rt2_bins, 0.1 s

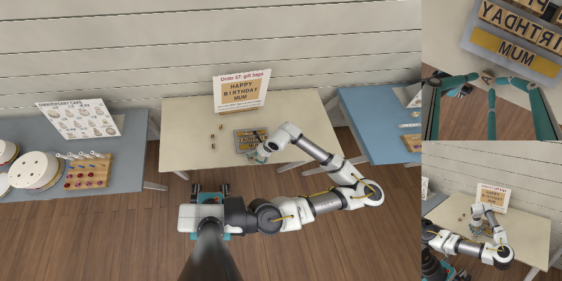R 344 -273 39, 0 7 -100, 0 -100 -7, 33, tips 0 -38 200, 13 8 200, -13 8 200. Base. Camera 111 -9 923, 36 1 -93, 1 -100 -1

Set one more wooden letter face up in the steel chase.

0 128 128 125 128 128 128 207 128 128 128 128 128 128 128 128 128 128 128 128
